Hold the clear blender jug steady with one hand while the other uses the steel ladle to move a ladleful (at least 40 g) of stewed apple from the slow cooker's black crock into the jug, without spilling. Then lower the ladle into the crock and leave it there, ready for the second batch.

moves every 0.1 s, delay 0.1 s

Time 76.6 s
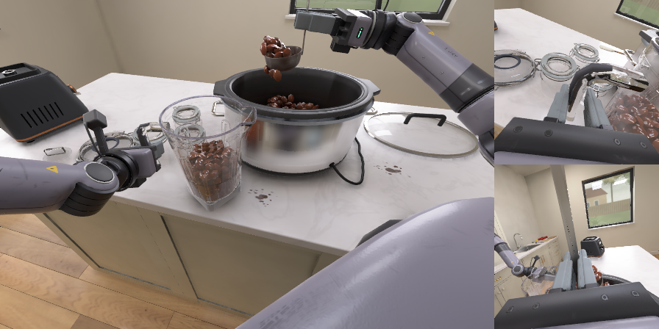C542 R523520388401490507507500600011e604548321 L447579359502538593600492501028e414510262

R469497472
R470498473
R469498472
R470498472
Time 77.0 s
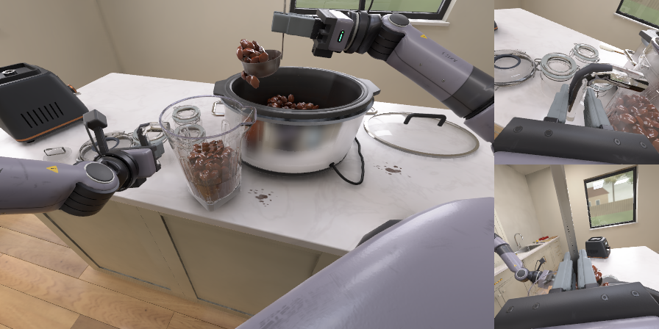C541 R511519376401490508508500600011e607547318 L447579359502538593600492501028e414510262

R469498472
R470498473
R470498473
R473498475
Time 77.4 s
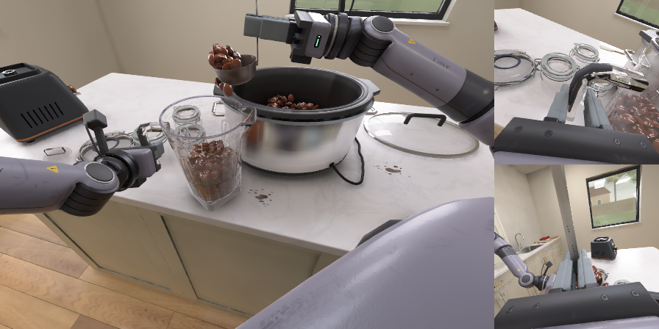C541 R498519365401490508508500600011e607547318 L447579359502538593600492501028e414510262

R475498477
R480498483
R485499486
R490500491
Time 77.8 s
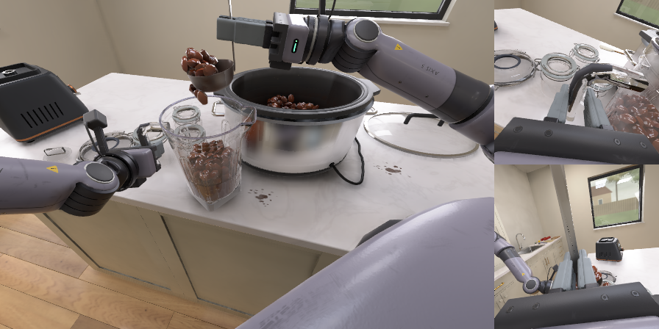C541 R488518356401490507507500600011e604547321 L447579359502538593600492501028e414510262

R494500495
R497499498
hold
hold
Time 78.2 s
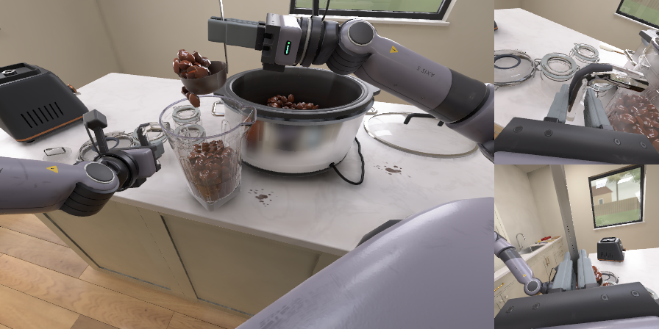C542 R486518354401490507507500600011e603546322 L447579359502538593600492501028e414510262

hold
R500500498503500500500
R499500497506500499500
R498501495511500497500e502493500
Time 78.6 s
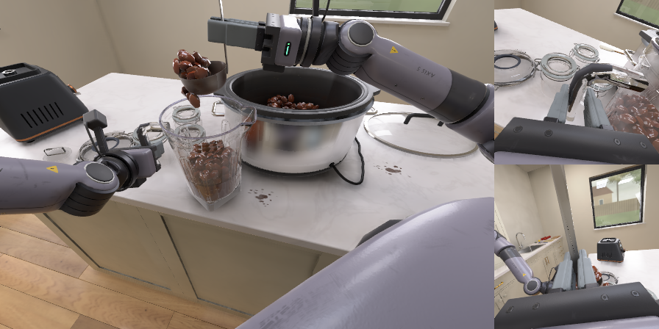C542 R486518353401490507507498600011e603546321 L447579359502538593600492501028e414510262

R498501493515499495500e502493500
R499501492518500494500e501495500
R498502493518500495500
R497503493517500495500
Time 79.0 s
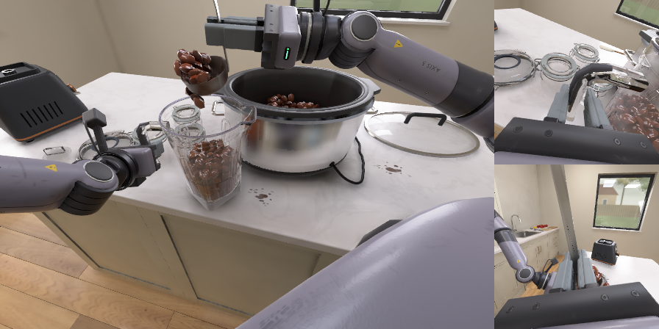C541 R485518351400495505506478597011e603543322 L447578359502538592600492501028e414510262

R497503492518499495500
R498504492518499495500
R498505493518500495500
R498505494518500495500
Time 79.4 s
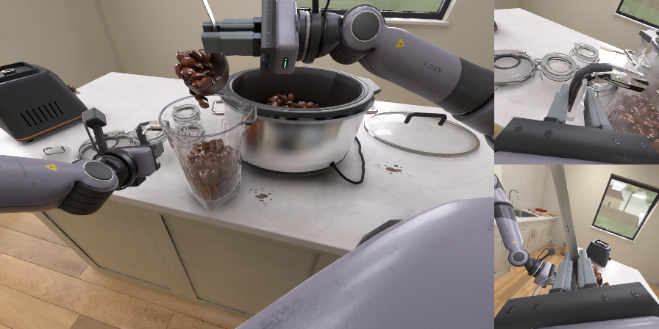C541 R484520347400503504502450587011e603542322 L447578359502538593600492501028e414510262

R498506493518500494500
R499507494517500494500
R499507494518499495500
R499508494518499495500
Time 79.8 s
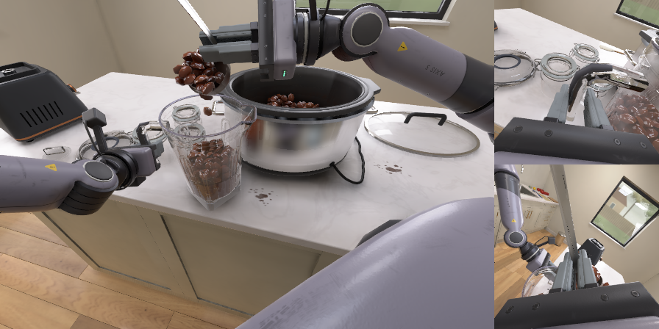C541 R484523345401510506497430571011e603541322 L447578359502538593600492501028e414510262

R499508495518499495500
R499508495517498495500
R499509495518497495500
R500509495518496495500
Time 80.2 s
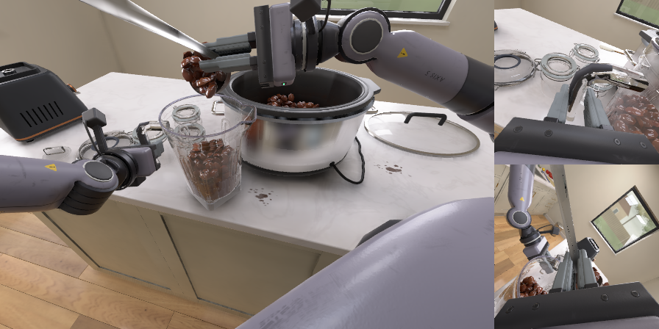C541 R483527343401516506489414550011e604541322 L447578359502538593600492501028e414510262

R500510495518496495500
R500510496518496495500
R500510496518496495500
R501510497518496495500
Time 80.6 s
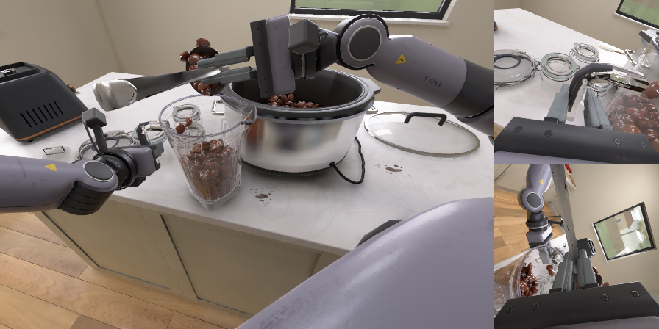C542 R483530341402521505482406528011e604542322 L447578359502538593600492501028e414510262

R501510498517497496500
R502510499517497496500
R502510498518496495500
R502510498518495496500
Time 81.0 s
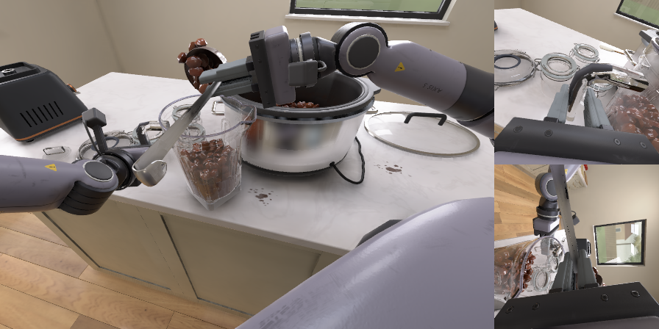C541 R484535340404526506474403502011e604542321 L447578359502538593600492501028e414510262

R501509498517495497500
R502509499517495497500
R502508499518495496500
R502508500518494496500
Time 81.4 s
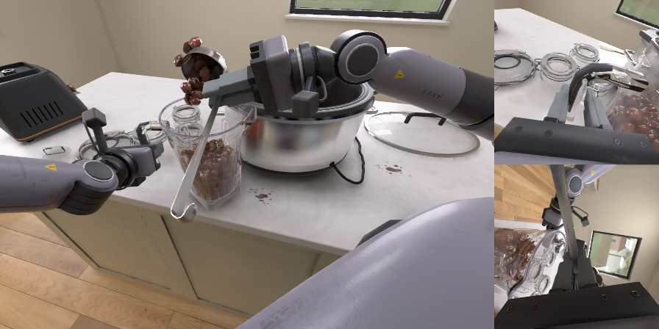C542 R485539339405530506470409472011e605543320 L447578359502538592600492501028e414510262

R502508500517494497500e502498498
R502508501517495497500
R502508501517495497500
R501506501513496497500
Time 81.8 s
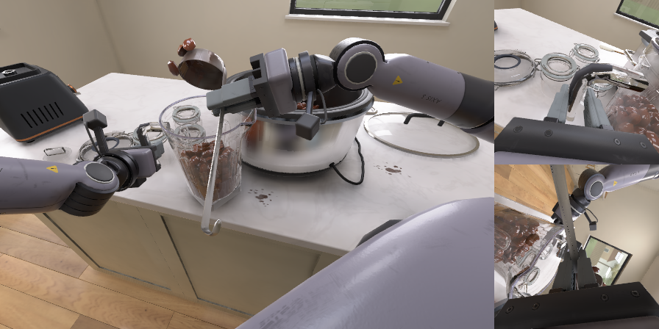C541 R485543339406532506469419450011e606543320 L447579359502538592600492501028e414510262

R501503501508497498500
R500501501504499499500
hold
R500500500
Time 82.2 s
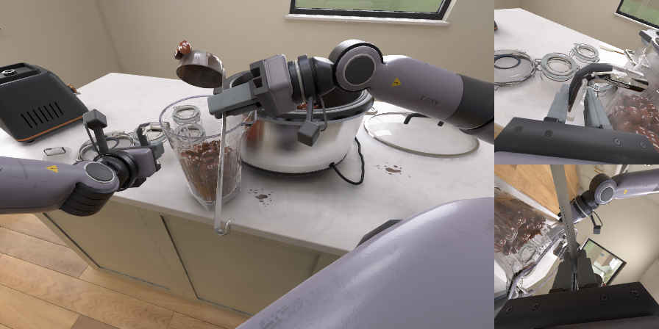C541 R486545340406535507469428438011e606543320 L447579359502538593600492501028e414510262

hold
hold
hold
hold
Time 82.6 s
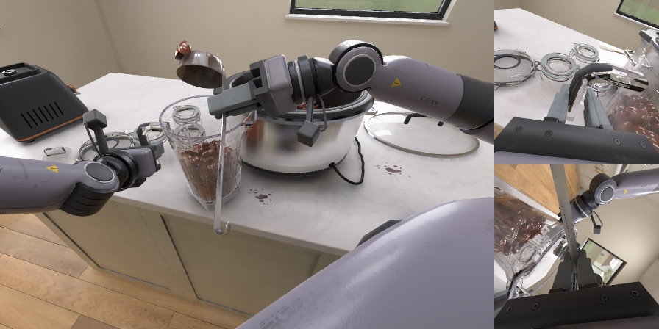C541 R486545340406534507469428438011e606543320 L447579359502538593600492501028e414510262

hold
hold
R500498499498501500500
R499496498495502501500
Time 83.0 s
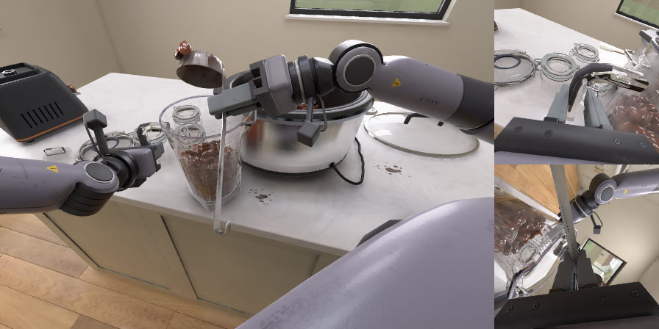C541 R486545340406535507469427439011e606543320 L447579359502538593600492501028e414510262

R498494497490503501500
R498492497486504502500
R498490497484506502500
R498489497483506501500
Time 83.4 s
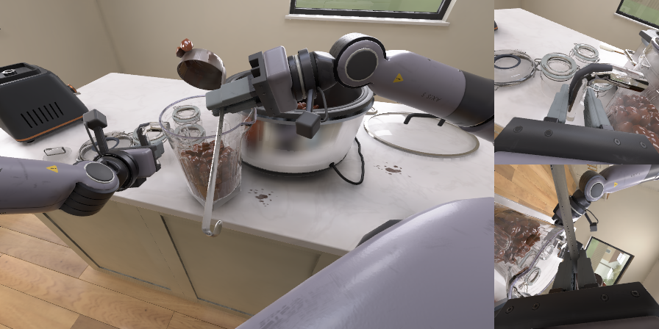C541 R485542339406534506467418453011e605543320 L447579359502538593600492501028e414510262

R497488497482506501500
R498488498482507502500
R498488498482507502500
R498488499482506502500
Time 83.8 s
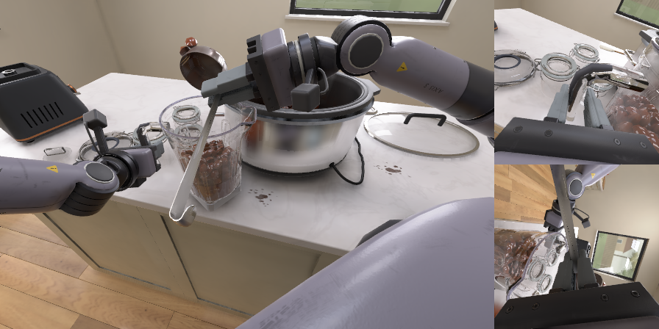C541 R484537337406535507465409480011e603542322 L447579359502538593600492501028e414510262

R497488500482506502500
R497488501482507502500
R497487502482507502500
R498487503482506502500
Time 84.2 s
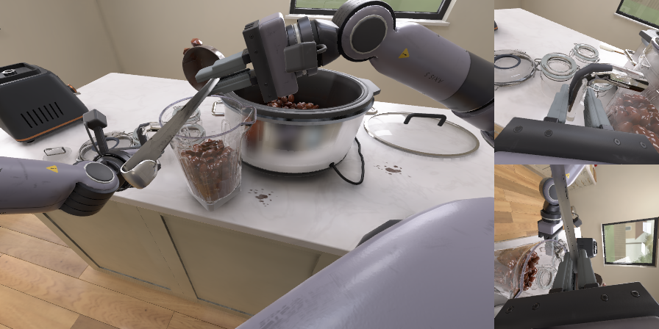C541 R483532338406534507466406508011e601541323 L447579359502538593600492501028e414510262

R498488503482506502500
R498488504482507501500e496493504
R498489505482507501500
R498488506483506502500
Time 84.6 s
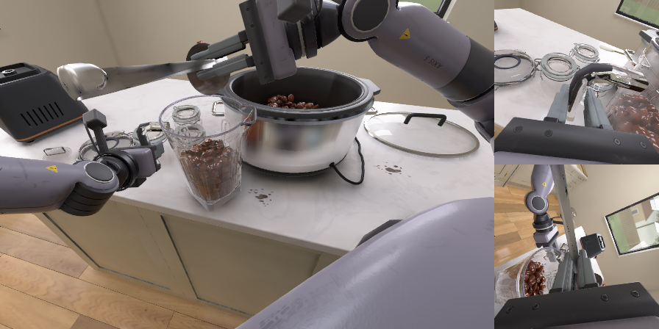C541 R482527339406535507470412536011e599539325 L447579359502538593600492501028e414510262

R499489507483506502500
R502490509484506502500
R510492514487505501500
R519495521492503501500
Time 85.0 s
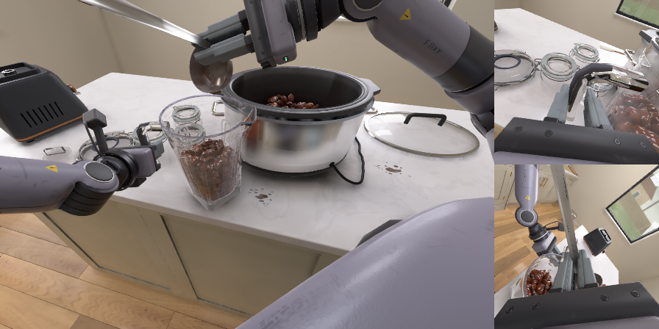C541 R483523342406534507476423559011e597537326 L447579359502538593600492501028e414510262

R528498527496501501500
R535500531
R537501532
R537501532500501499500
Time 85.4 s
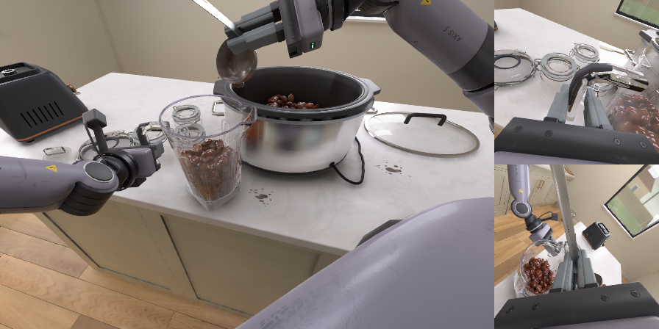C542 R495522354406534506478426564011e602538323 L447579359502538593600492501028e414510262

R535501532
R533502531499502500500
R527503527496504500500
R521505524492507499500
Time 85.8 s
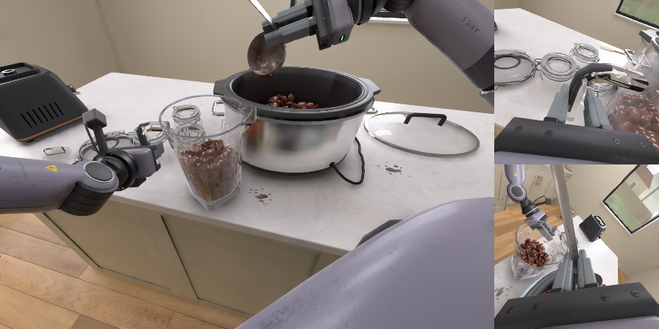C542 R510523367406534507479427565011e606539319 L447579359502538593600492501028e414510262

R512506520489510499500
R508508518487513499500
R506509518486514500500
R507509518486513500500
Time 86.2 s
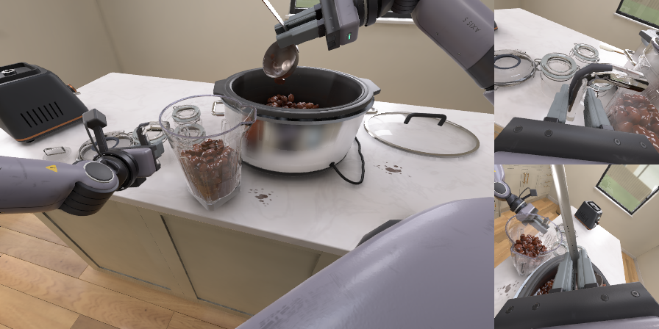C541 R515526376409538516489440579011e607539319 L447579359502538593600492501028e414510262

R507509518486513499500
R507510519486513499500
R508511519486513500500
R509512519486513500500
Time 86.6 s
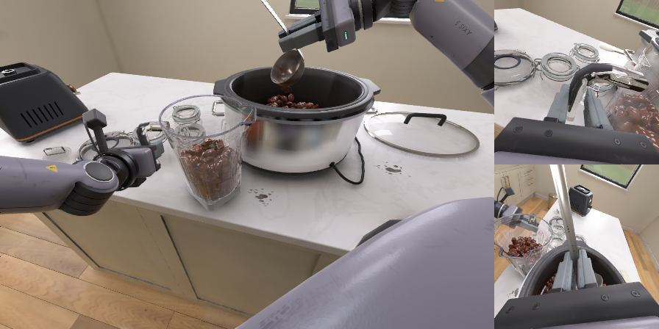C542 R518530384413543524505458591011e606539319 L447579359502538593600492501028e414510262

R509512520486513499500
R509512520486513499500e496496505
R510512520486513499500
R511513520486513499500
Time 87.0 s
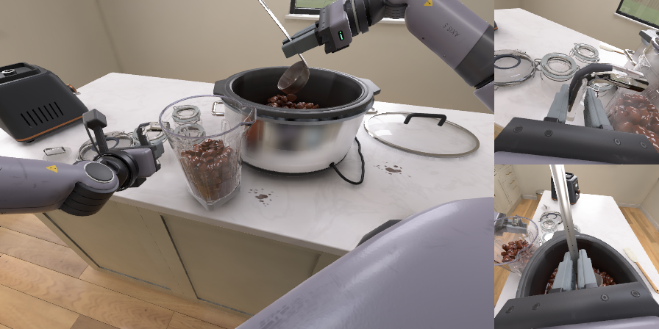C542 R522536392419550531522477595011e605538321 L447579359502538592600492501028e414510262

R510515520486513499500
R510516519486513498500
R509519517487512496500
R507523515489510492500
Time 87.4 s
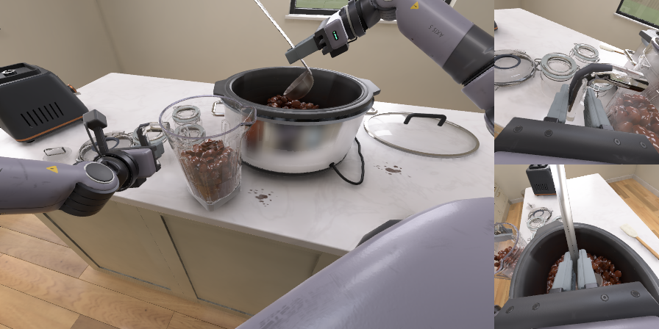C542 R526542400427559534540496592011e601538323 L447579359502538593600492501028e414510262

R505529512490509488500
R503533509491507486500
R503535508491506485500
R502535508491506485500
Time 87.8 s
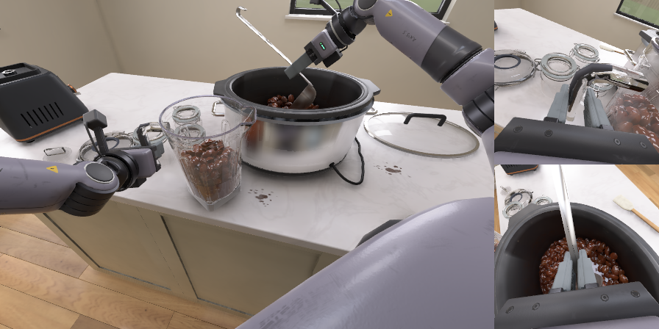C542 R528555405442575533550501587011e596537327 L447579359502538593600492501028e414510262

R502531506492505487500
R502527504494504490500
R502520503497502494500
R501515501
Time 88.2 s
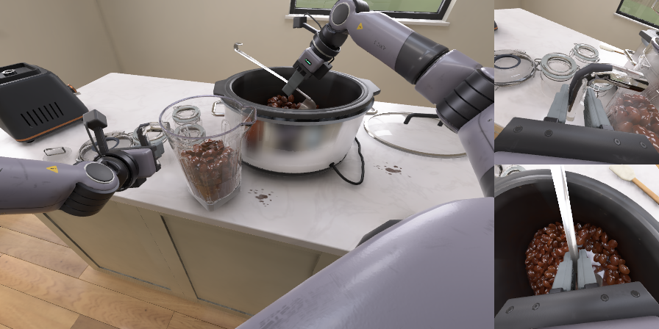C542 R529568407458587527556501583011e588537331 L447579359502538593600492501028e414510262

R501509500
R500505500
R500502500
hold
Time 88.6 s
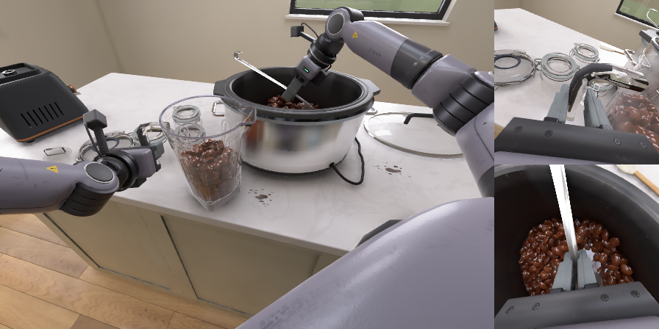C542 R529571408459587527556500583011e588539332 L447579359502538593600492501028e414510262

hold
hold
R500500500500500500531 L500500500500502500525
hold
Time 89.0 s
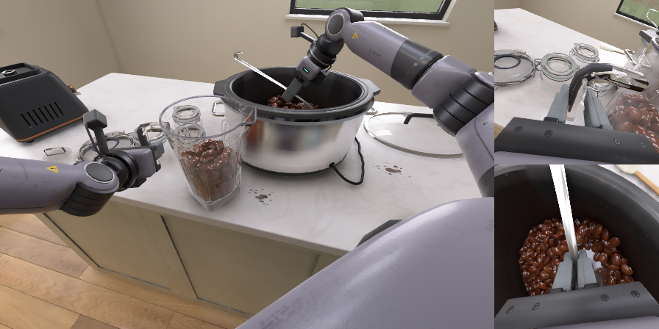C541 R530571407459587527556500583011e588539332 L447579359502538592600492501028e414510262

hold
hold
hold
hold
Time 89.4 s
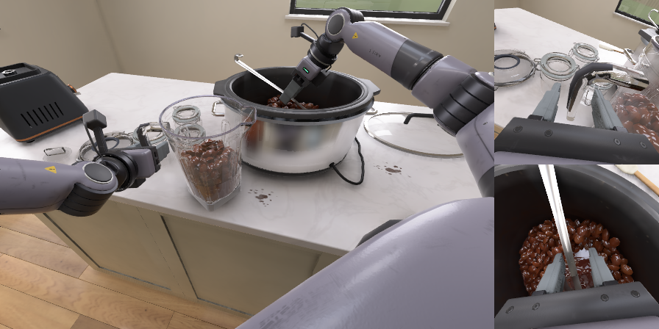C542 R530571407459587527556500583042e588539332 L447579359503538592600492500053e414510262

hold
R501496499 L500499498
R504491497 L500498494e492503496
R508483494e507492497 L500495489e486503492
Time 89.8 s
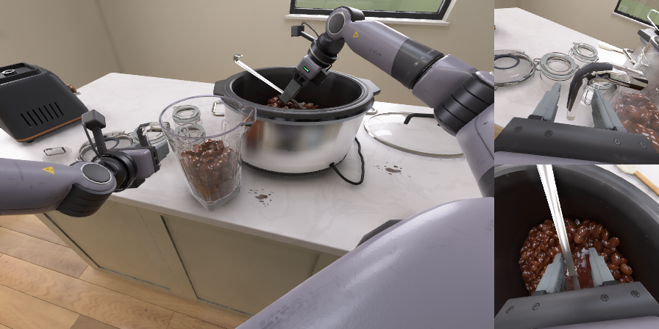C542 R530570407459587527556500583042e588539331 L447579358504538592600492500053e413510262

R511476492 L500494484e483502490
R514469491501500501500 L500492481e482500488
R516464490502500503500 L500492479e482500487
R518458488504500506500 L500490476e482499485
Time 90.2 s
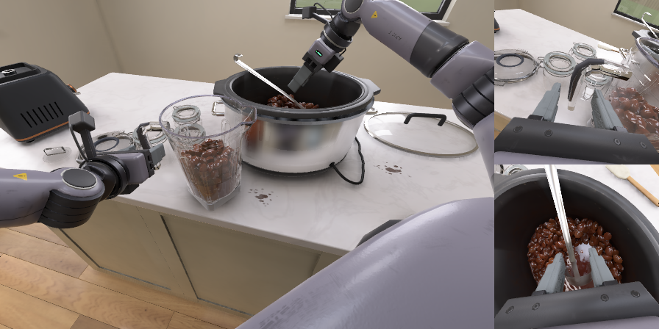C541 R534561404459587528556500583042e592535330 L446576353503538592600492500053e407511258

R520455487505500507500 L499489474
R521455487505500507500 L499489473
R519458489504500507500 L500489474
R514469492503500505500 L500493481
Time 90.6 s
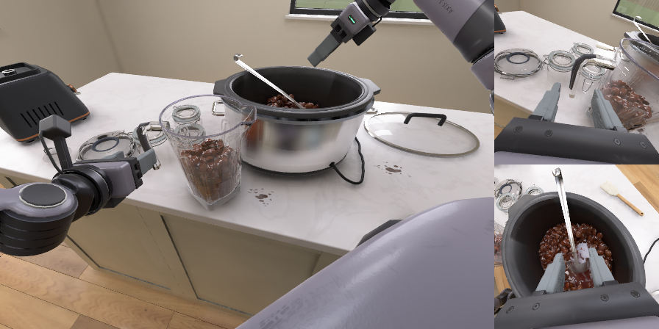C541 R543540399450580534556500583042e600532325 L446571341503538592600492500053e400508251

R509479495502500503500 L500495488
R504490497 L499498494
R501497500500500501500
hold
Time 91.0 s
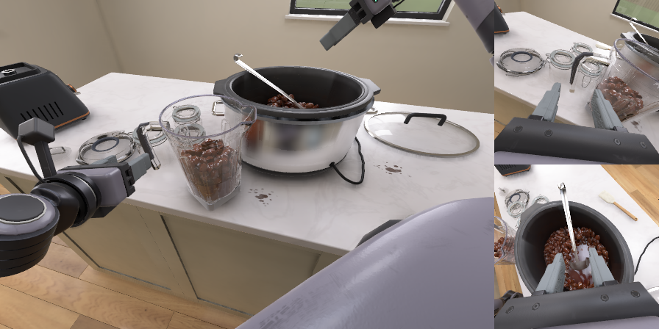C541 R547533397447577536556500583042e602530323 L446569336503538592600492500053e398505247

L500500501
hold
hold
hold
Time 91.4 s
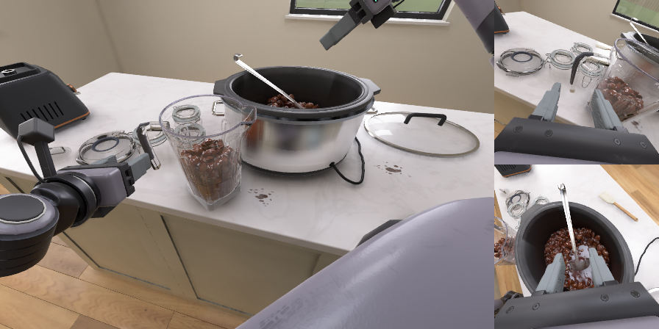C541 R546533397447577536556500583042e602530323 L446569336503538592600492500053e398505247

hold
hold
hold
hold
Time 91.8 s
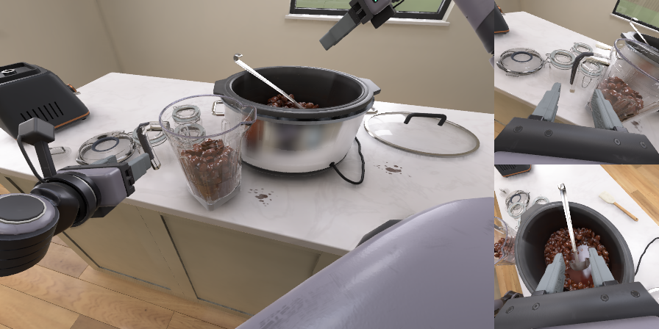C541 R546533397447577536556500583042e602530323 L446569336503538592600492500053e398505247

hold
hold
hold
hold
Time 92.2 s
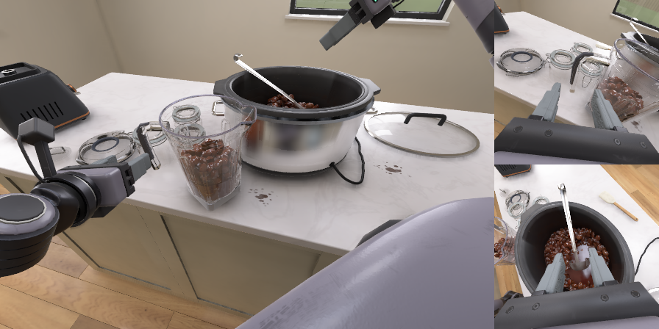C541 R546533397447577536556500583042e602530323 L446569336503538592600492500053e398505247

hold
hold
hold
hold
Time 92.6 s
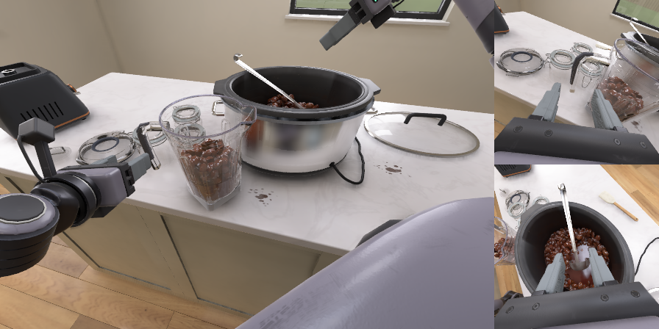C541 R546533397447577536556500583042e602530323 L446569336503538592600492500053e398505247

hold
hold
hold
hold
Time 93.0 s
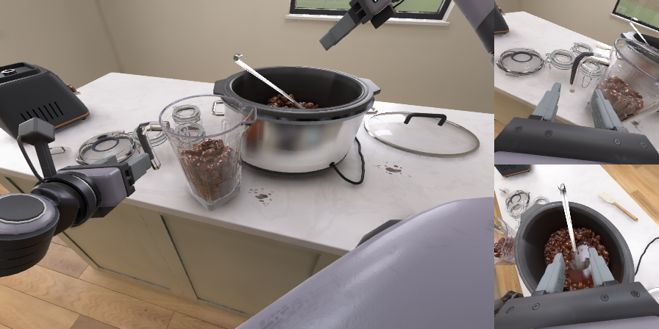C541 R546533397447577536556500583042e602530323 L446569336503538592600492500053e398505247

done
